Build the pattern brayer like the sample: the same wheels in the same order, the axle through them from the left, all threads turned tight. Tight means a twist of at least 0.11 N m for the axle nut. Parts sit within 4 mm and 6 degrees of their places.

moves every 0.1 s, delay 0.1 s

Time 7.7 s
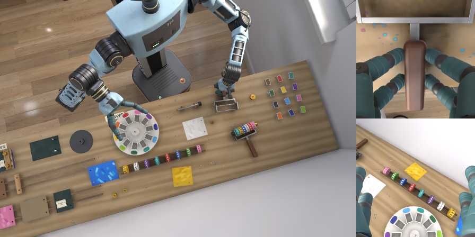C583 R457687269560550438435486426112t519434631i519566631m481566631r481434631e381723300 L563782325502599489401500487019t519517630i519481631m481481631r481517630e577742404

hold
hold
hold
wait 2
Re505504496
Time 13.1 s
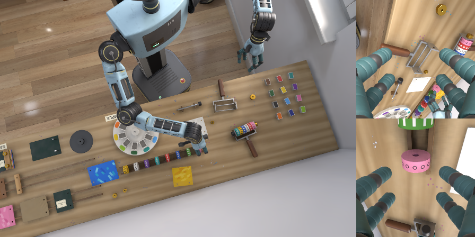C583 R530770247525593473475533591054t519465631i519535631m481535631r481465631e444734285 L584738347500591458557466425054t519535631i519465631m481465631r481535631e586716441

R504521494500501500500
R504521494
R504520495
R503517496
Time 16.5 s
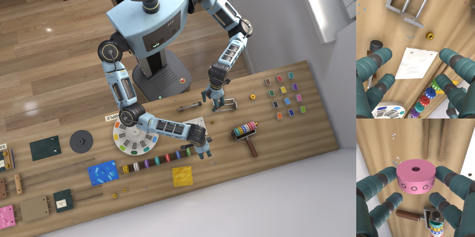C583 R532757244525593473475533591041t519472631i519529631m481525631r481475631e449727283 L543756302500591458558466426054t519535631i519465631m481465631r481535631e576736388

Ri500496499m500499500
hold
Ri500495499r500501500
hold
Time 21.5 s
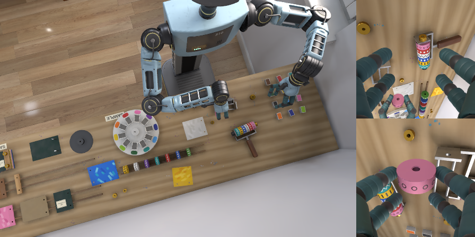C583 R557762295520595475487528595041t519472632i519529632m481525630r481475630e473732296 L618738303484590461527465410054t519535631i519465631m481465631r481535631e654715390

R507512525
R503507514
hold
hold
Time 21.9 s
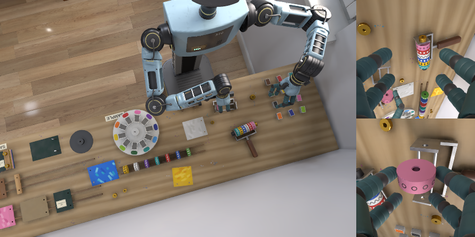C583 R559765301521595476487527595041t519472632i519529632m481525630r481475630e476733296 L618738303484591461527466410054t519535631i519465631m481465631r481535631e654715390

hold
R499500501
hold
hold
hold
L498499501
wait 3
R499506500500500499500
R499513500
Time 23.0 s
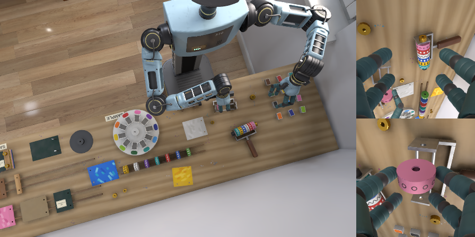C583 R559766301521595476487527595041t519472632i519529632m481525630r481475630e476734296 L618738303484591461527466410054t519535631i519465631m481465631r481535631e654715390

R499519499501500498500
R499522499
R498524499
R498524499500500498500
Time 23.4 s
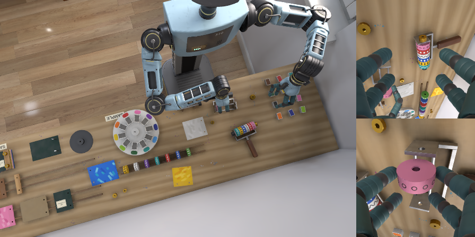C583 R559771301522595477487526596041t519472632i519529632m481525630r481475630e474736297 L618738303484591461527466410054t519535631i519465631m481465631r481535631e654715390

R497519499
R495513500
R495507500
hold
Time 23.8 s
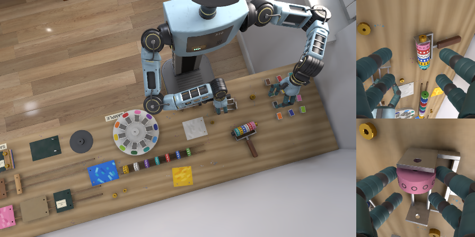C583 R558777300523594477487526596041t519472632i519529632m481525630r481475630e471738299 L618738303484591461527466410054t519535631i519465631m481465631r481535631e654715390

hold
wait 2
Rt500501499i500498499
Rt500499500i500499500
Rt500498500i500502500m500502500r500498500
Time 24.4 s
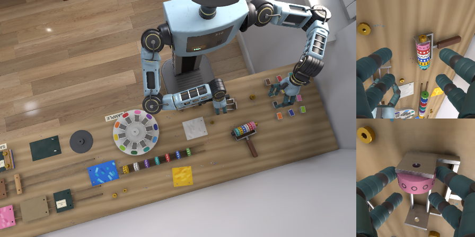C583 R558778300524594477488526596042t519472631i519530631m481525630r481475630e470738299 L618738303484591461527466410054t519535631i519465631m481465631r481535631e654715390

Rt500496500i500505500m500505500r500495500
Rt500492500i500508500m500509500r500491500
Rt500494500i500506500
Ri500502500m500506501
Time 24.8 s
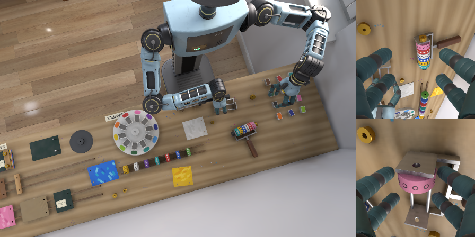C583 R558778300524594477488526596052t519466632i519535632m481530631r481469630e470738299 L618738303484591461527466410054t519535631i519465631m481465631r481535631e654715390

hold
Rr500498501
Rm500501500
R499495501
R498487501
R496475501
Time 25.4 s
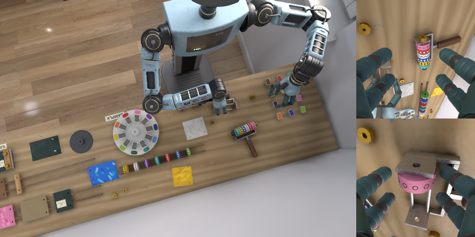C583 R558778300524594477488526596055t519464631i519536632m481535631r481465631e470738299 L618738303484591461527466410054t519535631i519465631m481465631r481535631e654715390

R491462501
R481457493
R468459480499499500500
R457468466499498500500
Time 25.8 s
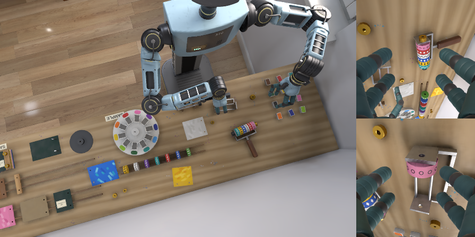C583 R556768300524594477488526596055t519464631i519536632m481535631r481465631e470735297 L618738303484591461527466410054t519535631i519465631m481465631r481535631e654715390

R449478456499497501500
R445487451498497501500
R443494450498497501500
R443497449498497501500
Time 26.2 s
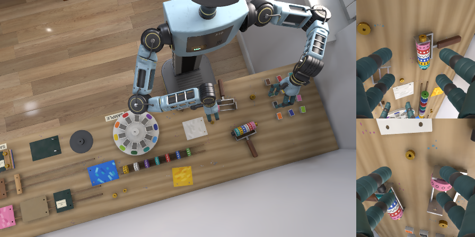C583 R541760288524594477485527595055t519464631i519536632m481535631r481465631e455729297 L617738302484591461527465410054t519535631i519465631m481465631r481535631e654715390

R442499449498497501500
R442500449497497501500
R443500449497496500500
R443500449497496500500
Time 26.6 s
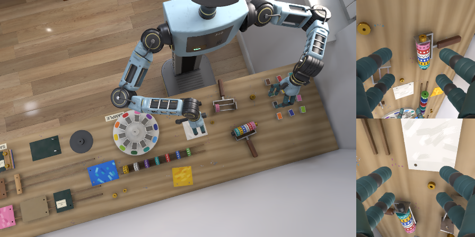C583 R524759271525594476481529594055t519464631i519536632m481535631r481465631e438725303 L617738303484591461527465410054t519535631i519465631m481465631r481535631e654715390

R443500448 L499500501
R443502449498497501500
R443504449497497501500
R446510452
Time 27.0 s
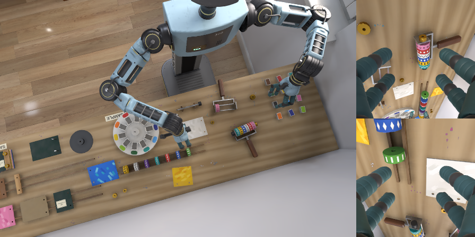C583 R506760255526593475478531592055t519464631i519536632m481535631r481465631e428721308 L617738302484591461527465410054t519535631i519465631m481465631r481535631e654715390

R452517458
R462521467
R472521476
R482516485
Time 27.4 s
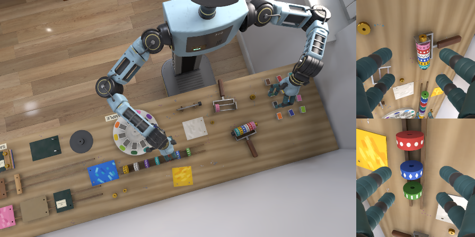C583 R489765239526593474475532591055t519464631i519536632m481535631r481465631e425720311 L617738302484591461526465410054t519535631i519465631m481465631r481535631e654715390

hold
hold
R499501500
hold
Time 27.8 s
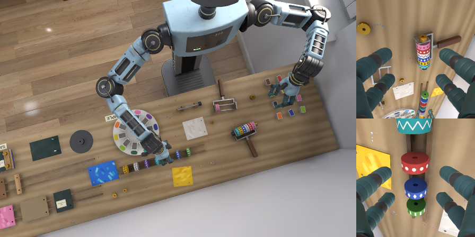C583 R486768236526593474475533591055t519464631i519536632m481535631r481465631e425720311 L617738302484591461526466410054t519535631i519465631m481465631r481535631e654715390

R500500501500499500500
hold
hold
hold
R503506499
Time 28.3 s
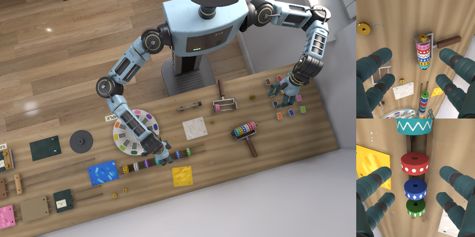C583 R486768236526593474475533591055t519464631i519536632m481535631r481465631e425720311 L617738302484591461526466410054t519535631i519465631m481465631r481535631e654715390

R506514497
R508521495
R509524493499500500500
R509524493
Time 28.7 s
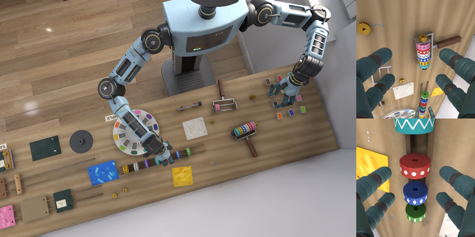C583 R488773235526593474475532591055t519464631i519536632m481535631r481465631e427722310 L617738302484591461526466410054t519535631i519465631m481465631r481535631e654715390

R508521494
R506515497
hold
hold
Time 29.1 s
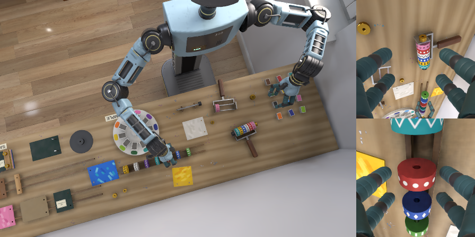C583 R490779233526593474475533591055t519464631i519536632m481535631r481465631e430725309 L617738302484591461526466410054t519535631i519465631m481465631r481535631e654715390

hold
hold
Rt500505500i500495500m500495500r500505500
hold
Rt500505500i500495500m500495500r500505500
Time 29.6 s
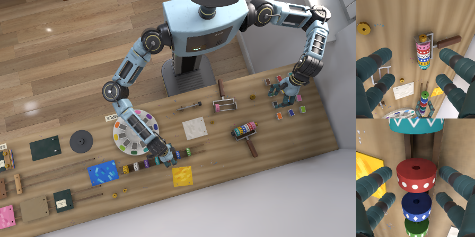C583 R490780233526593473475533591051t519467632i519534632m481533631r481466631e430725309 L617738302484591461526466410054t519535631i519465631m481465631r481535631e654715390

Rt500505500i500495500m500495500r500505500
Rt500504499i500495499m500495499r500505499
Rt500509498i500487497m500488497r500513497
Rt500512497i500482495m500483495r500517495
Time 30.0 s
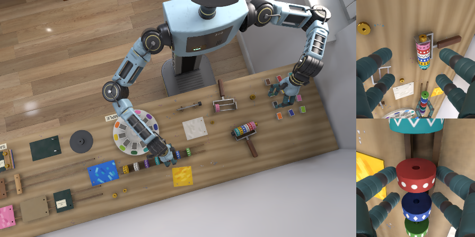C583 R490780233526593473475533591040t519472631i519529631m481526630r481474631e430725309 L617738302484591461526466410054t519535631i519465631m481465631r481535631e654715390

Rt500510498i500484496m500487497
Rt500509498i500486497m500494499r500506499
Rt500506499i500489498m500502501r500498501
R499498501t500505499i500492498m500506502r500493502
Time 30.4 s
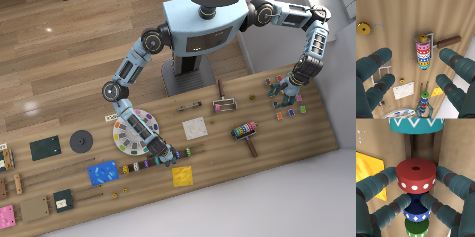C583 R490780233526593473475533591038t519473631i519528631m481514628r481486627e430725309 L617738302484591461526466410054t519535631i519465631m481465631r481535631e654715390

R499491501t500503499i500493499m500507502r500493502
R500482502t500503500i500494499m500506502r500493502
R503470504t500502500i500495500m500505502
R508460509i500496499m500504501r500496501
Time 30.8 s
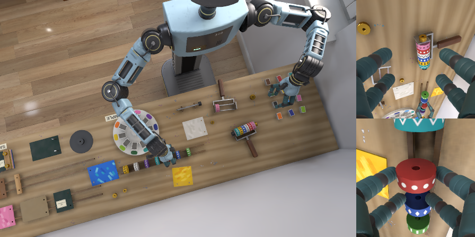C583 R490777233526593473475533591040t519473631i519529631m481521630r481479630e430725309 L617738302484591461526466410054t519535631i519465631m481465631r481535631e654715390

R518456518
R529458528501501501500i500497499m500502500r500498500e502488494
R539466537501502501500m500502500r500498500
R546477543502503501500t500502500i500497500
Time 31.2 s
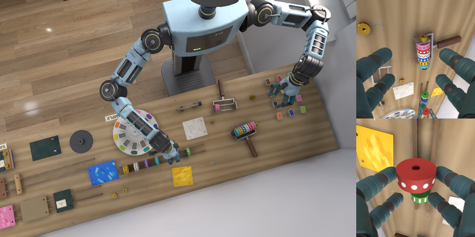C583 R496764238525593473475533591040t519472631i519529631m481524631r481476630e429721308 L617738302484591461526466410054t519535631i519465631m481465631r481535631e654715390

R550487548502503500500
R552493549502503500500
R552497550502503500500
R552499550502503500500
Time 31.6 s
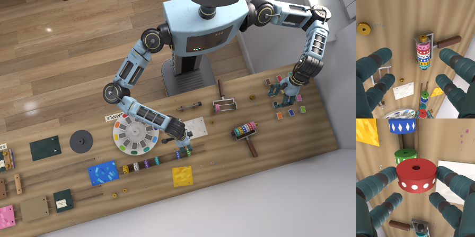C583 R514759255523594474479531593041t519472631i519529631m481525631r481475630e434722304 L617738302484591461526466410054t519535631i519465631m481465631r481535631e654715390

R552499550502503500500
R553499550502503499500
R552499550502503500500
R552499550502503500500
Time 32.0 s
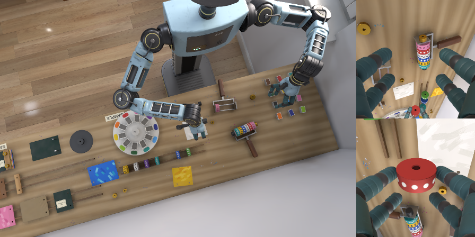C583 R531759270522594475482530594041t519472631i519529631m481525631r481475630e446726299 L617738302484591461526466410054t519535631i519465631m481465631r481535631e654715390

R552500549502503500500 L499499501
R552501549502503500500
R551502549
R550505549501502499500
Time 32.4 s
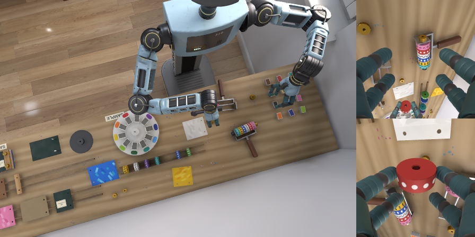C583 R545760284521595476485528595041t519472631i519529631m481525631r481475630e458728296 L617738302484591461527466410054t519535631i519465631m481465631r481535631e654715390

R545510544501502499500
R538514538
R529515529
R520513521
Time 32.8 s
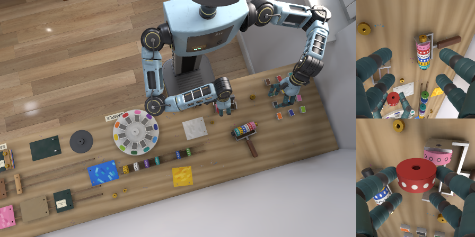C583 R560763297521595476487527595041t519472631i519529631m481525631r481475630e475731295 L618738303484591461527466410054t519535631i519465631m481465631r481535631e654715390

R511508512
hold
hold
hold
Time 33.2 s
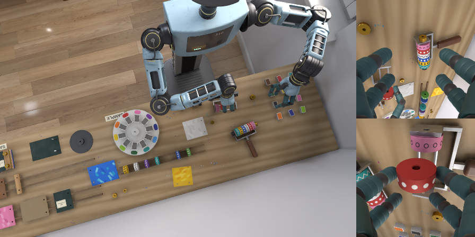C583 R564766301521595476487527595041t519472631i519529631m481525631r481475630e480733297 L617738303484591461527466410054t519535631i519465631m481465631r481535631e654715390

R499500501
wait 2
R498506501
R498512501
R498519501
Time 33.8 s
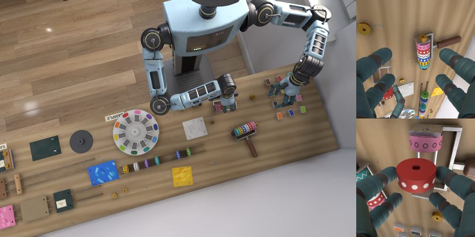C583 R564767301521595476487527595041t519472631i519529631m481525631r481475630e480733297 L617738303484591461527466410054t519535631i519465631m481465631r481535631e654715390

R498522501
R498524501
R498523501
R496520501
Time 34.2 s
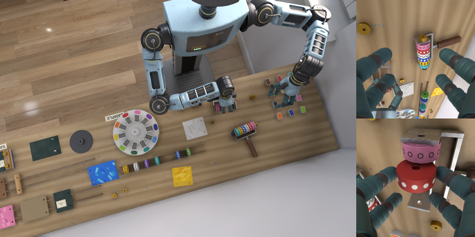C583 R564774301521595476487527595041t519472631i519529631m481525631r481475630e479736298 L617738302484591461527466410054t519535631i519465631m481465631r481535631e654715390

R495513500
R495507500
hold
hold
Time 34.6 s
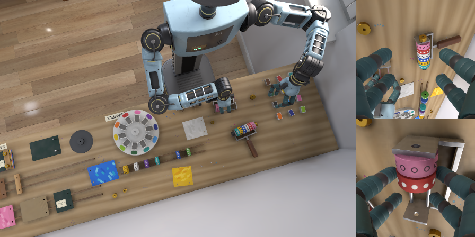C583 R563778301521595476487527595041t519472631i519529631m481525631r481475630e477738299 L617738302484591461527466410054t519535631i519465631m481465631r481535631e654715390

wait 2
Rt500501499i500498499
Rt500501500i500499500
Rt500499500i500501500m500501500r500499500
Rt500497500i500503500m500504500r500496500
Rt500495500i500505500m500506500r500494500
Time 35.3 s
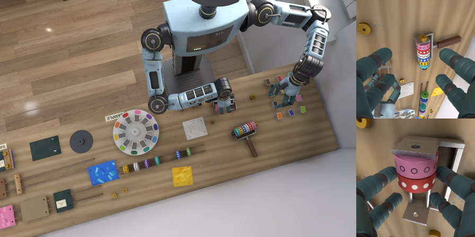C583 R562778301521595476487527595042t519472631i519530631m481526631r481474630e477738299 L617738303484591461527466410054t519535631i519465631m481465631r481535631e654715390

Rt500493500i500507500m500508500r500492500
Rt500495500i500504500
Ri500501500
Rr500497501
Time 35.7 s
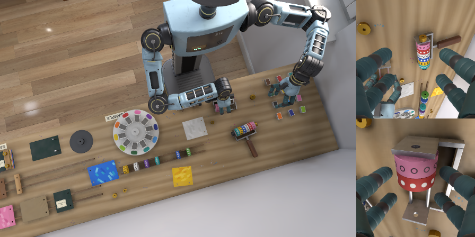C583 R562778301521595476487527595054t519465631i519535631m481534631r481465631e477738299 L617738303484591461527466410054t519535631i519465631m481465631r481535631e654715390

Rm500502501
R499498500
R498492501m500501500
R498482501
R494469502
R488459500
